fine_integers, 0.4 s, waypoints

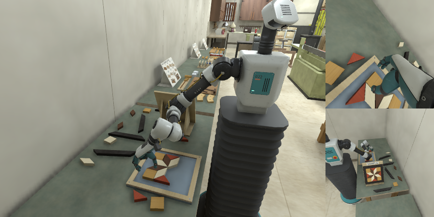R 351 -486 97, -4 17 -98, 21 -96 -18, 62, tips 14 8 125, 24 85 125, 6 85 126, -10 41 66, -22 39 60. Base. Camera 1023 -255 745, -88 -21 -43, -23 97 1
35052,-48576,9684,-29488,-3163,345,6219,1450,791,12460,2367,8519,12550,639,8502,12551,-978,4072,6580,-2168,3928,5950,0,0,0

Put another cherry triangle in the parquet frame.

39869,-49073,9367,-28731,-10232,481,6211,1446,811,12461,2360,8476,12545,636,8505,12552,-981,4080,6529,-2155,3973,5921,13,-4,0
